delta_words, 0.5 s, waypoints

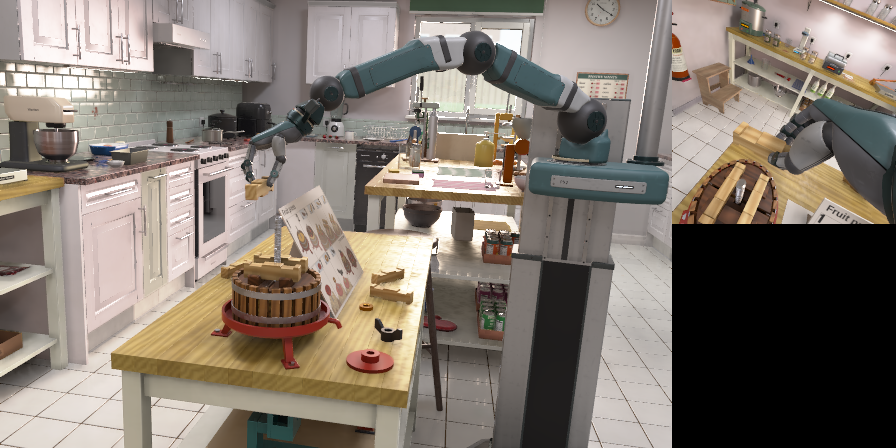R -149 185 1278, -8 93 -37, -98 0 20, 19, tips 15 30 124, 20 63 125, 4 64 125. Base. Camera 531, 1 21 98, 100 -4 0

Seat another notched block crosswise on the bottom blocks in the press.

R right 4 down 85 near 9 tipnear 1 tipleft 1 close 15t502521493i500484494m500493498 B500500500
